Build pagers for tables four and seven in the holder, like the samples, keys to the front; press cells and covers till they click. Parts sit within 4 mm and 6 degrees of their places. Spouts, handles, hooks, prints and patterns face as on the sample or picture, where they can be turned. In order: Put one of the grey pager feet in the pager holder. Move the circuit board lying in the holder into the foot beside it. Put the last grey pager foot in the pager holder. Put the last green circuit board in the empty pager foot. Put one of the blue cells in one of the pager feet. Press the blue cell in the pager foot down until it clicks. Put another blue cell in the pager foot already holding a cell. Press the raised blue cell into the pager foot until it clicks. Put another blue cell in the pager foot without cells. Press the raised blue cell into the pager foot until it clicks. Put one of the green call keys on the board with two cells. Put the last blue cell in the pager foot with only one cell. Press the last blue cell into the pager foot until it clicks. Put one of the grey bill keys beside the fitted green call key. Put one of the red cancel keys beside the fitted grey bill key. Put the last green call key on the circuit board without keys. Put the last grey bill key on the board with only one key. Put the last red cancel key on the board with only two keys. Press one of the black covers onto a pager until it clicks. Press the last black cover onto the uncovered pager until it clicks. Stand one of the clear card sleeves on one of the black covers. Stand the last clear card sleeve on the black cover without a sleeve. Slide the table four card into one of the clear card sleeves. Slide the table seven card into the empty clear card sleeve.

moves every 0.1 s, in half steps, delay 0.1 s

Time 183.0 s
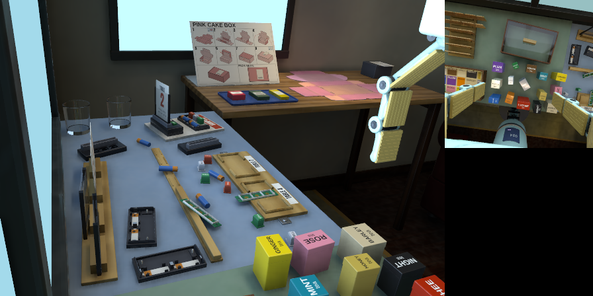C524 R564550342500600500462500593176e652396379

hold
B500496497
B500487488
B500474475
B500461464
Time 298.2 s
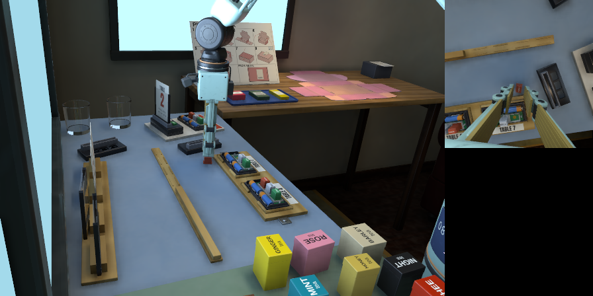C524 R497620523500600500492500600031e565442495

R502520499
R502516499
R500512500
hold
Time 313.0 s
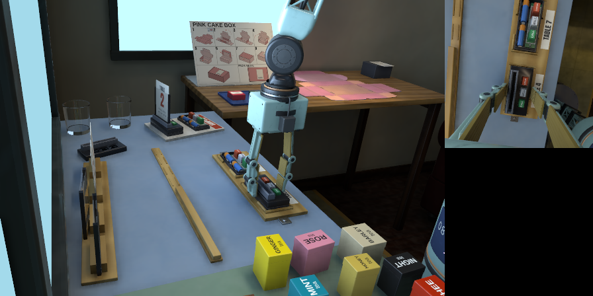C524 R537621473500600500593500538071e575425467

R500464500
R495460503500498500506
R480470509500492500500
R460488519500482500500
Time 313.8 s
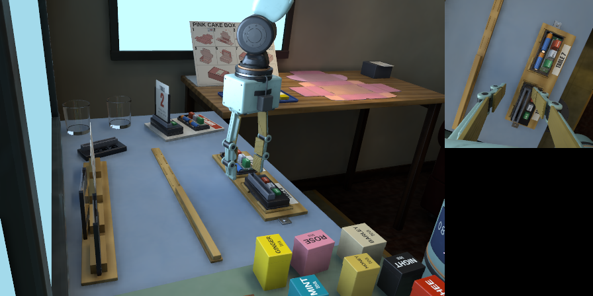C524 R519613481501600499579499562077e577424469

R383504554502448503500
R382506555503448505500
R383506557501450506500
R382506555501448506500
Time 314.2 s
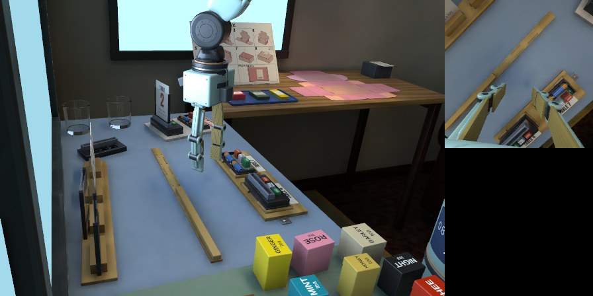C524 R497613491502600499553499585077e565435475

R382506555503448505500
R383508554503448505500
R382508555501448506500
R382508555501450506500
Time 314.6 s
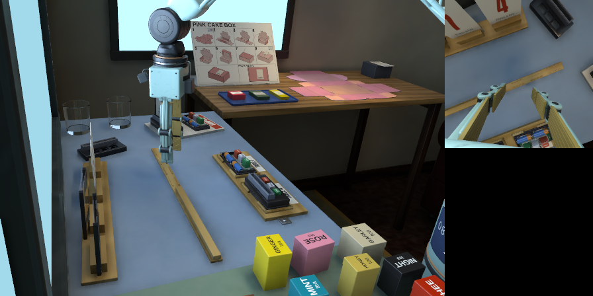C524 R468614505503600499510501599077e553450482

R382508555501450506500
R383508554501448506500
R389510551502450508500
R394508548502454508500
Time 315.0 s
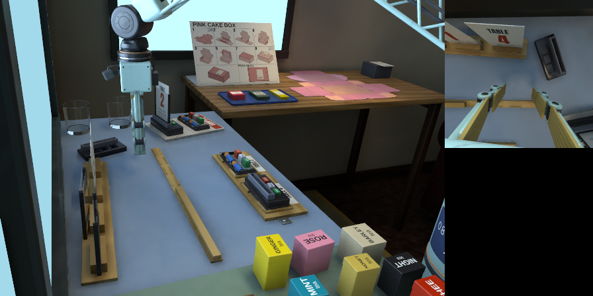C524 R443615516503600499472502596077e541470488

R405506544504460507500
R418508538503466505500
R427506533501470506500
R435506531501474506500
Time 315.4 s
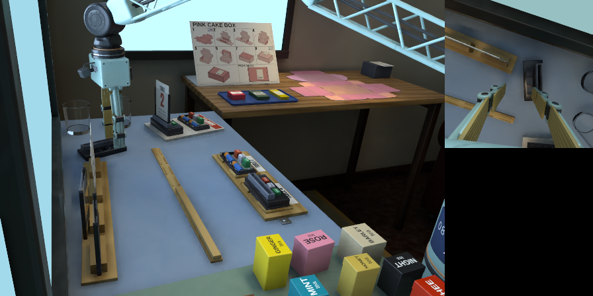C524 R424616525503600499445502583077e530493493

R445506525503478505500
R463506517503486505500
R481506507502494503500
hold
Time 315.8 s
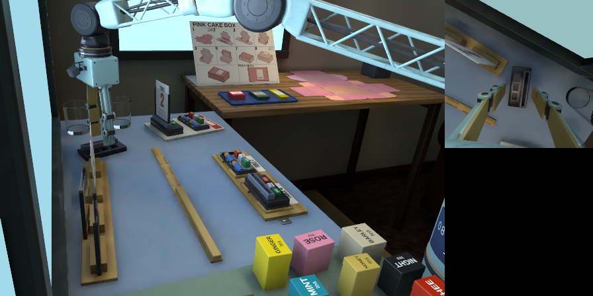C524 R414617530501600500433501574077e525513496

hold
hold
hold
hold
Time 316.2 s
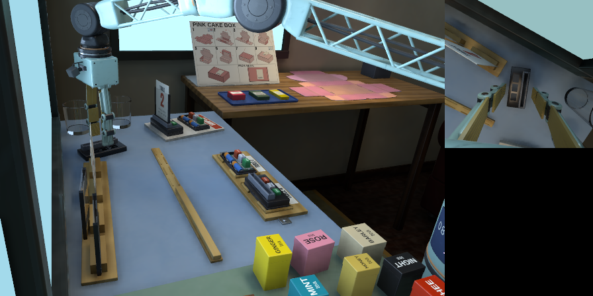C524 R414617530500600500433500574077e525513495

R501510502
R503522501
R502530499
R500528500
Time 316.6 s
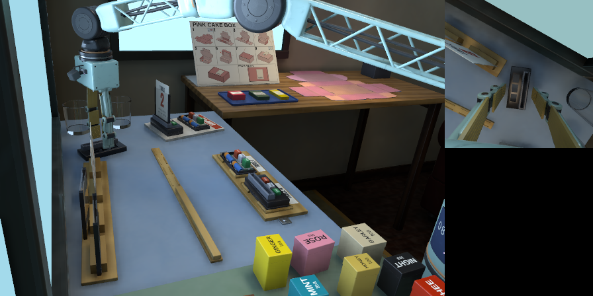C524 R414620530501600500433500574077e525514496

R498526501
R500522500
R500516500
R500510500
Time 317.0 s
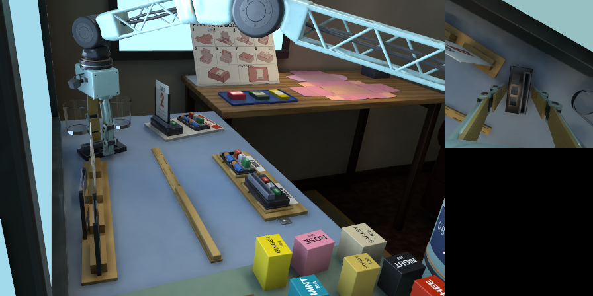C524 R414626530501600500433500574077e524516496

hold
hold
hold
R500500500500498500482
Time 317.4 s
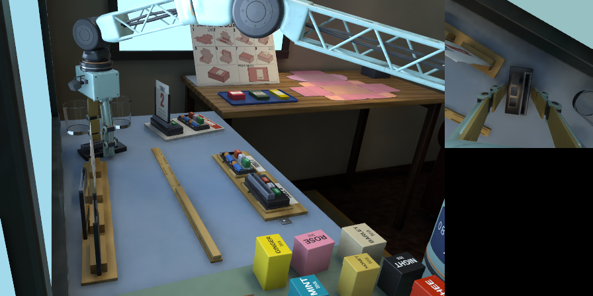C524 R414626530500600500433500574077e524517496

hold
hold
hold
R500500500500500500494
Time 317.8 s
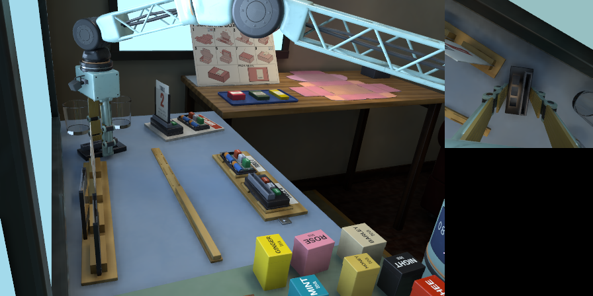C524 R414627530500600500433500574062e524517496

hold
hold
hold
R500486500
R502468499
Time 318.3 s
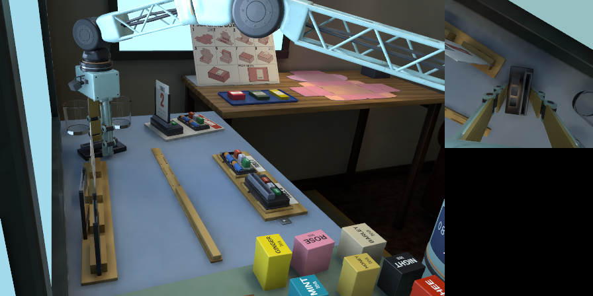C524 R414626530500600500433500574061e524517496

R515442498500496500500
R530430496500490500500
R552442493500484500500
R568470490499478498500
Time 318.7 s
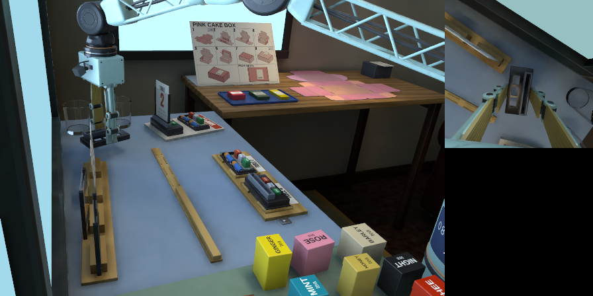C524 R418614529499600501429499570061e527504495

R579486489498474497500
R592488488499470498500
R603496486498468497500
R615500486500464496500
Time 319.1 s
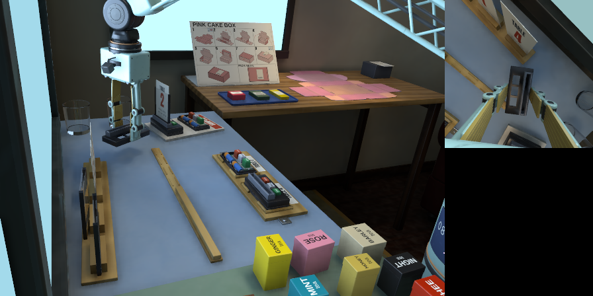C524 R437612527498600501415498553061e538478494

R624500486499460494500
R630500485499458494500
R629500483499458494500
R628504481499458494500
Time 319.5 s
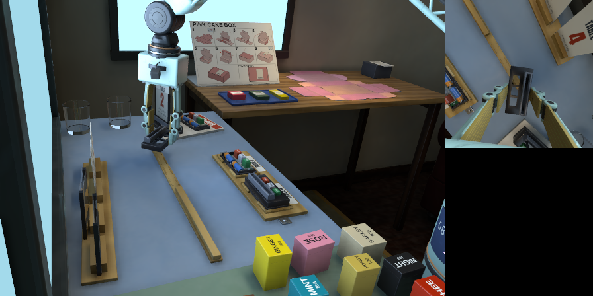C524 R464612523497600501403497525061e552455492

R631504482499458494500
R628504486499460494500
R628504486498458492500
R625502485499458494500
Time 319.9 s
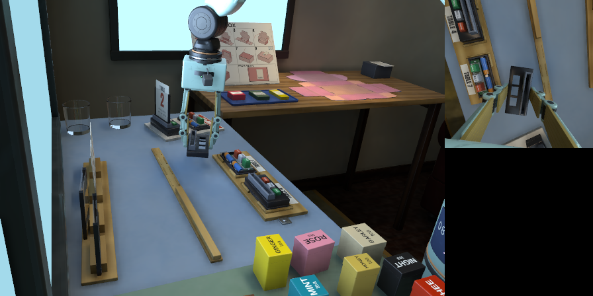C524 R493613520497600501400497493061e566440491

R621504485500460493500
R601502487500468493500
R568504490499478494500
R536504495499488494500
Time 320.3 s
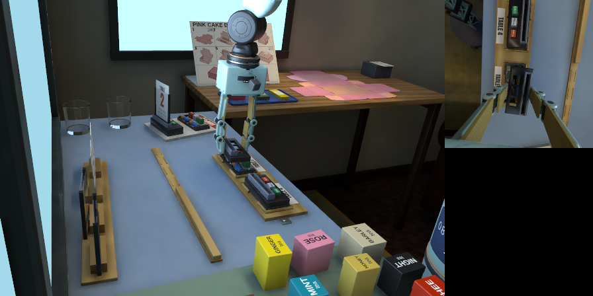C524 R517613516497600501406498466061e577430491

R512504500
hold
R498500501499500498500
hold
